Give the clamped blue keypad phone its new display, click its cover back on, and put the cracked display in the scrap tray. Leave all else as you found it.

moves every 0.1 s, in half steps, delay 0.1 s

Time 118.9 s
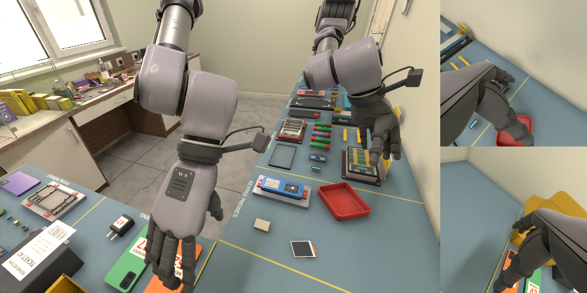C535 R484577294500600500456500410096t515488623i526605624m505606625r484606622l460602603e481482383 L583580340494585448422464448096t515512623i526395624m505394625r484394622l460398603e583518430

hold
Lm500502500
Lm500519499r501511501l500502501
Lm500544485r504542494l505524507
Lm500555462r505563467l511553495
Li500501500m500541456r503551448l512560467
Lm500518469r501523457l507539454
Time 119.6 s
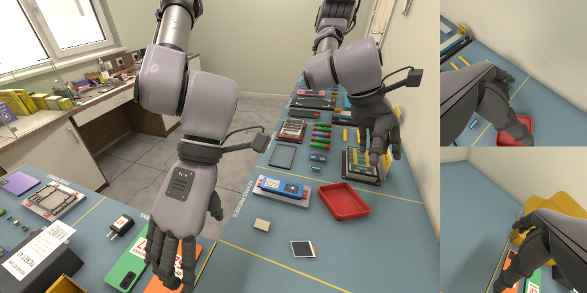C535 R484577294500600500456500410096t515488623i526605624m505606625r484606622l460602603e481482383 L583580340494585448422464448076t515512623i526395624m505447599r489450603l469439606e583518430

Lr500504479l502511466
Li500499500m500501494r500501493l499499485
Lm500500495r500500495l500499494
Rm500498500 Lr500499496l500500496
Rm500481499r501490501l500498501
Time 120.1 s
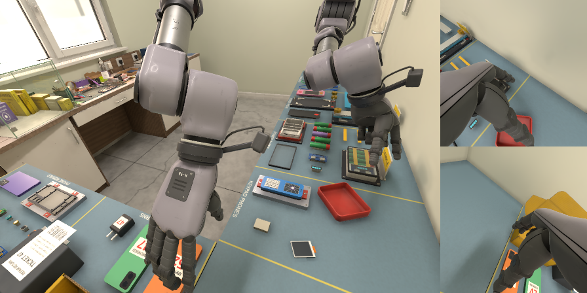C535 R484577294500600500456500410096t515488623i526605624m505606625r484606622l460602603e481482383 L583580340494585448422464448072t515512623i526395624m505456575r489461568l473463561e583518430

Rm500456485r504458494l505476507 Ll500500499
Rm500445462r505437467l511447495
Ri500499500m500459456r504449447l512440467
Rm500482469r501478457l507462453
Rr500496479l502489466
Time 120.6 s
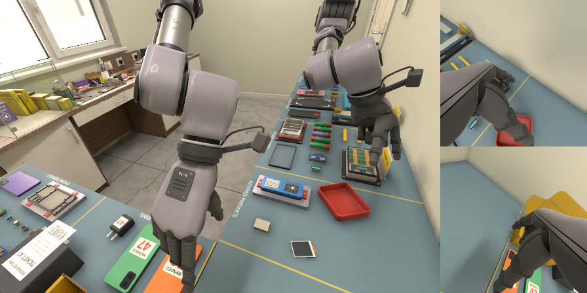C535 R484577294500600500456500410072t515488623i526604625m505545585r489540581l473540586e481482383 L583580340494585448422464448072t515512623i526395625m505456574r489460566l473463560e583518430

Ri500501500m500499494r500499493l499501485
Ri500499501m500500495r500500495l500501494 Li500501500
R490502498495500502500t500503501i499492501 L503500499500506496500t500497501i500504501
R474506494488502504500t500507501i499488501 L510502498499516491500t500493501i499507501
R461510490482504506500t500510501i499488500e503558540 L512504496501522487500t500490501i499509501
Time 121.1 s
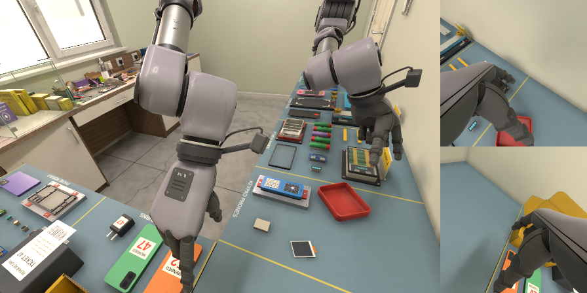C535 R483578294499600497456497410067t515489623i525599626m505544574r489540567l473538560e481481383 L583580340494585448420465451069t515511623i526398625m505456574r489460566l473463560e583518430

R457512495480502507500t500511500i499490495e509582562 L512502496502526486500t500489500i499510500
R452510500478502511500t500510498i499490491 L512502498501528483500t500490500i499510500
R450506496476502510500t500511493i499490487 L509502495501528483500t500490500i499510500
R445504503469498511500t500511489i499490489 L508500492501534481500i500505500
R434502518462494514500t500510486i500496493 L507500494503540477500t500494500i500504500
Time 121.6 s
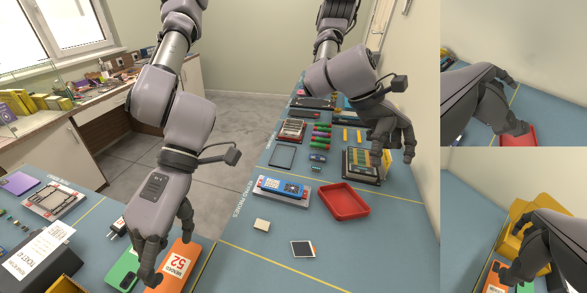C535 R470579291491597477456475414039t515507620i524580614m505544574r489540566l473538560e480493392 L586581339494587451406479474045t515494624i524414626m505456574r489460566l473463560e585517432

R434500529461492516500t500509490i500496497 L507500499504540476500t500499500i500500499
R451490530466490514500t500503501i500497498r500500499l500500499 L502498494503536477500t500488499i499512499m500500499r500500499l500500499
R475482529473488508500t501511500i499487496m500500497r500500497l500500498 L499498493502526484500t500499500i500501500m500501500r500500499l500499500
R482482534476488510500t500501498i500499500m500499500r500500499l500499500 L500500496502522486500t500498500i500504500m500500501r500501500
R479480535476490512500t501504497i500496500m500500499l500500499 L497500497502522486500t500503500i500497500m500500501r500500501
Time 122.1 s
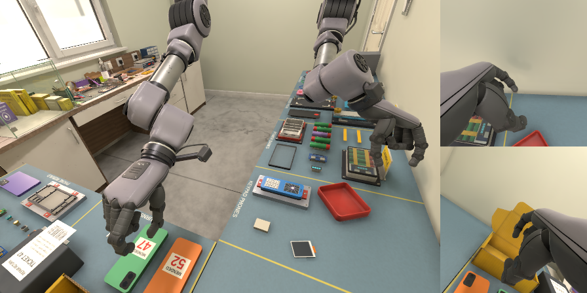C535 R458578296485585450466448422025t515518612i523572608m505544574r489540565l473538559e479508411 L587581338496589455400497503032t515486624i523422625m505457574r489460566l473462559e586516435

R482478534476488510500t500496498i501506502m500500502r500500502l500500501e505526552 L497500497503524486500t500501500i500499500
R489478537479486509500e520524551 L497498497503524486500l500501500
R498478540483484510500m500500501e524524553 L495498496503524486500
R504480543486482512500 L495500496504524484500
R502480542486482512500 L493500497502526484500
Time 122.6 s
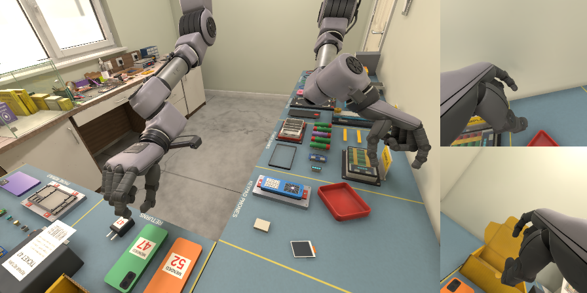C535 R454571307485571431484429431026t516518608i523574609m505543574r489540566l473537559e481516425 L587581337499591459405511528036t515488624i524419625m505457575r489460567l473463560e587516437

R508480549486478514500 L491498496504530480500
R521484574489466517500 L484498496508542471500
R534492592494458519500 L476498496510552465500
R538504596502456520500 L471500497509556463500
R536514597511456520500 L467500497510558459500
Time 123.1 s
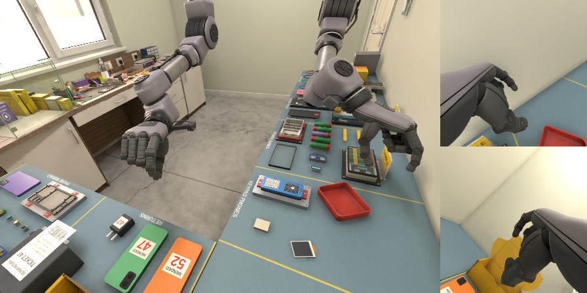C535 R460567325497563422515424437026t516518608i523574609m505543574r489540566l473537559e482520444 L582580336509593464428531562036t515488624i524419625m505457575r489460567l473463560e588515439

R533522594517458516500 L466500499510558459500
R526528593523462514500 L462502502508558460500
R520530593527468513500 L462504504508556460500
R514530592531470513500 L460502503507554457500
R508532596535472515500 L457502504507554457500
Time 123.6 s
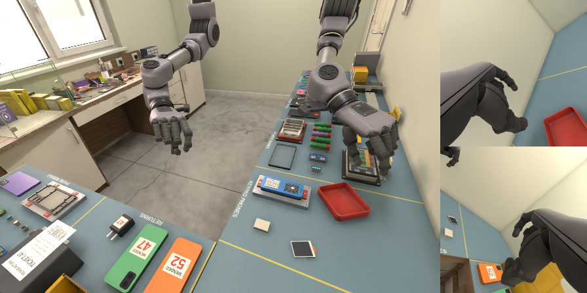C535 R468574352512578438548441435026t516518608i523574609m505543574r489540566l473537559e483521461 L573581336527589463486542590036t515488624i524419625m505457575r489460567l473463560e590514441

R500530595538478513500 L456504508507554457500
R495530595540482512500 L455506510505554457500
R490526593540484512500 L454506511503554456500
R484520591540488514500 L457506510502552458500
R481516587540492514500 L459506509502550460500
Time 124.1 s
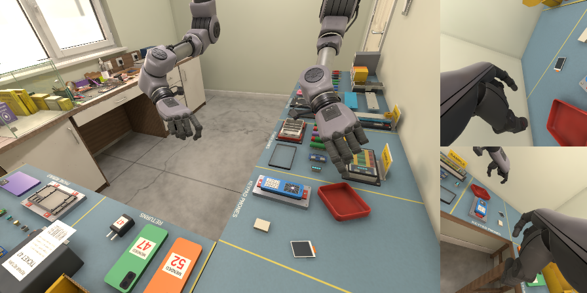C535 R467582379509596472567473430026t516518608i523574609m505543574r489540566l473537560e484519473 L561581338541576449547530583036t515488624i524419625m505457575r489460567l473463560e591513443

R482512575534496512500 L466506510501542466500
R482508560528496510500 L474504506501534472500
R485504541521498507500 L481502505499522480500
R492502525513500505500 L488500502500514489500
R497500512
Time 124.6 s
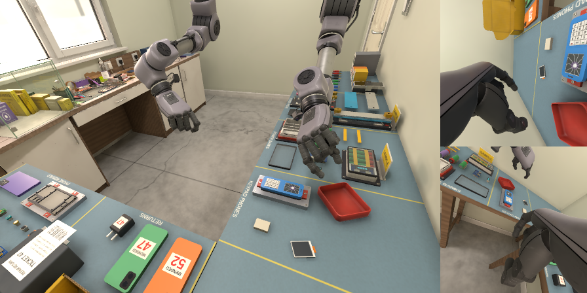C535 R462585397501600498570498429026t516518608i523574609m505543574r489540566l473537560e484518479 L553582340543565437577512563036t515488624i524419625m505457575r489460567l473463560e591513443

R501500503502500501500 L500500500500502500500
hold
hold
B500498502
B502492508
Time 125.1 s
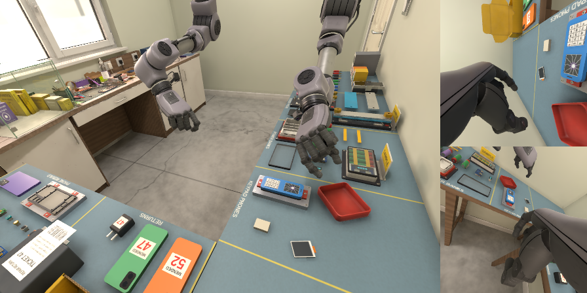C535 R462585398500600500570500429026t516518608i523574609m505543574r489540566l473537560e485518479 L553582340542564436578511562036t515488624i524419625m505457575r489460567l473463560e591513443

B505482517
B508471528
B511460538
B514452546
B517446552
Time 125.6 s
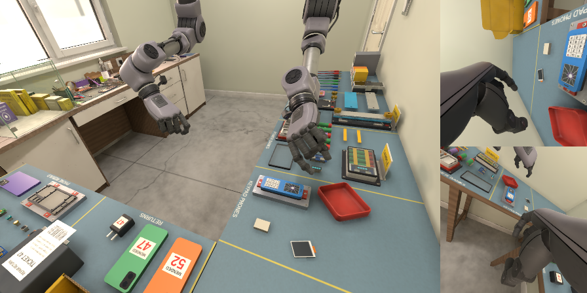C535 R452585394500600500577500436026t516518608i523574609m505543574r489540566l473537560e470518477 L548582344548564440572511569036t515488624i524419625m505457575r489460567l473463560e579513449

B518441557
B519438561
B520437561
R501500498 B520438560
B518441557
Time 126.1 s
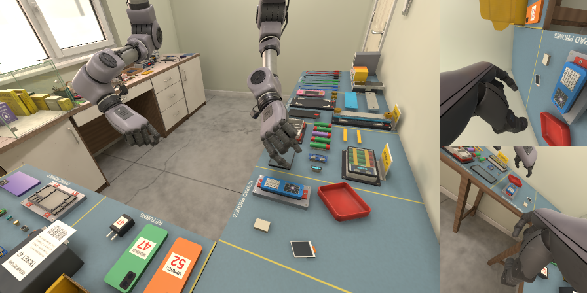C535 R432585381500600500588500453026t516518608i523574609m505543574r489540566l473537560e430518464 L536582351558565451557511582036t515488624i524419625m505457575r489460567l473463560e543513461

B516445554
B514452548
B512460540
B509469529
B506479519
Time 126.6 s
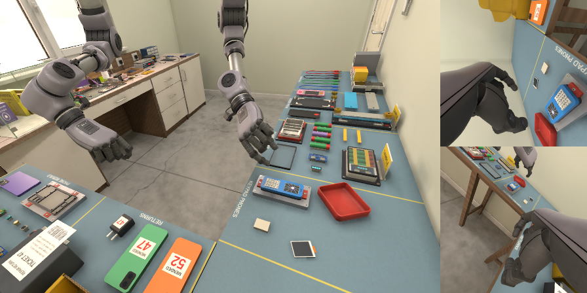C535 R415585363500600500596500471026t516518608i523574609m505543574r489540566l473537560e398518447 L523582356567565464539511591036t515488624i524419625m505457575r489460567l473463560e509513465

B503490510
hold
hold
hold
hold
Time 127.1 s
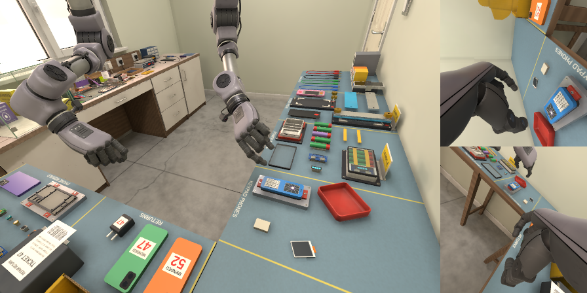C535 R414585361500600500597500474026t516518608i523574609m505543574r489540566l473537560e392518442 L522582356568564466536511593036t515488624i524419625m505457575r489460567l473463560e502513465

hold
R498502495500494500500 L504512500
R492506488500488500500 L508526497
R488512478500478500500 L514546493
R484516472500470500500 L514560493
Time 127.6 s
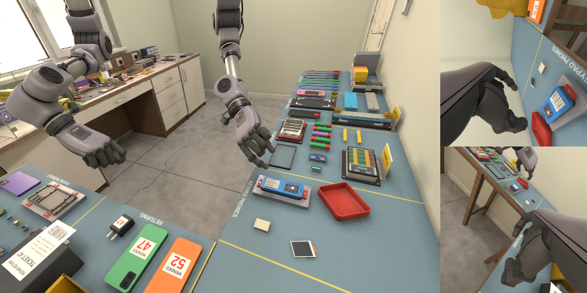C535 R412586359500600500598500480026t516518608i523574609m505543574r489540566l473537560e391518440 L523586356568564465536511593036t515488624i524419625m505457575r489460567l473463560e504514463

R483516469500468500500 L516568493
R481516468500466500500 L516574493
R484514472500470500500 L510562496
R486512477500476500500 L505550498
R489508485502484501500 L502536501
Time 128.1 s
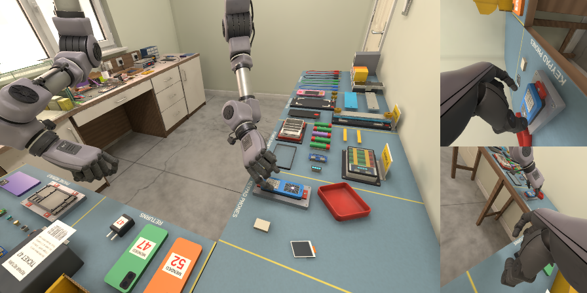C535 R408590352500600499600500508026t516518608i523574609m505543574r489540566l473537560e389520424 L526603354569564465536511593036t515488624i524419625m505457575r489460567l473463560e512518451

R494504489502490501500 L502524501
R498504495500494500500 L500512500
L500504500
hold
hold
